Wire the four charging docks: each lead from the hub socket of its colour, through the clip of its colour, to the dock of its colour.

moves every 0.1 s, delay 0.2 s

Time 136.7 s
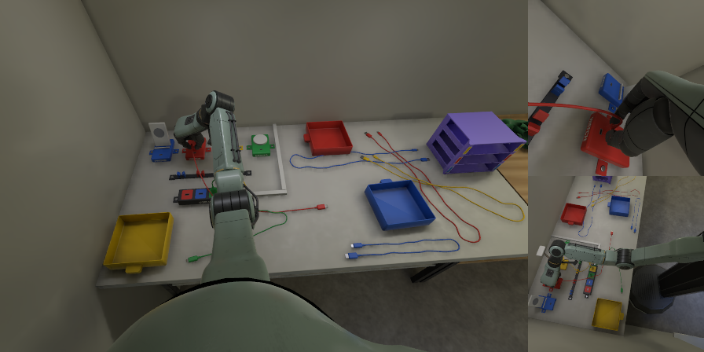C551 R434668419494597523401492508000t518543648i521570650m508554575r486552567e484629325 E483551

R500498500t503505499i501495499
Rt502505499i501494498m500500501
Rr500500501
hold
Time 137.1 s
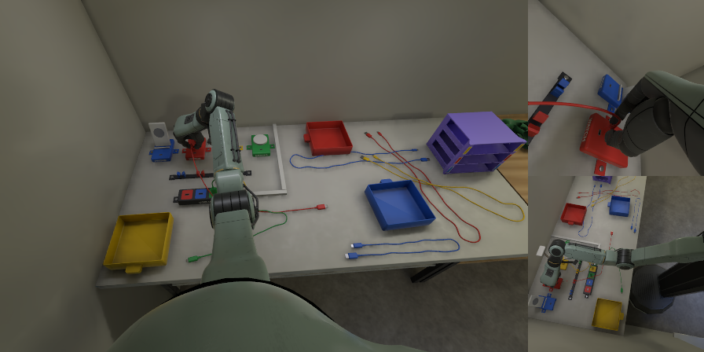C551 R434666419494597524401492508001t520542648i522571650m508554575r486552567e484629325 E483551

hold
R500499499501499502500
R501499497503498504500
R503500496505497507500
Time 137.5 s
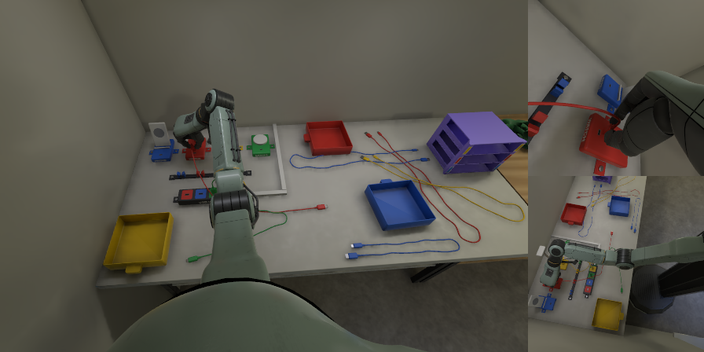C551 R434666419493597524401491508002t520541648i522570650m508554576r486552568e484629324 E483551

R503500495506497509500
R502502496505497507500t500507498
R501505498
R500505500t500506498
